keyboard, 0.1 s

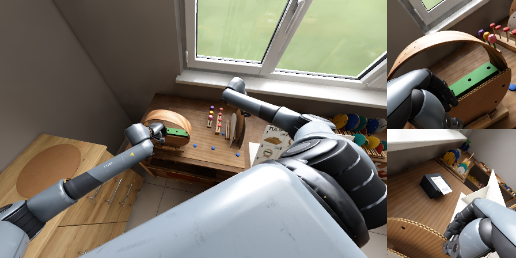R 313 603 524, 0 100 0, 98 0 -20, 1, tips 17 38 123, 24 56 124, 6 56 123, -13 40 60. L -167 608 357, 9 100 -1, -13 0 -99, 20, tips 17 -28 124, 25 -65 124, 6 -65 125, -13 -40 67. Base. Head -25 56. Camera 815, 0 83 56, 100 0 0

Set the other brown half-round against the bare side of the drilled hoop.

R> r25 s6 k1 j1 x1 ring 0 1 -1 L> a3 r1 s1 k1 l2 x1
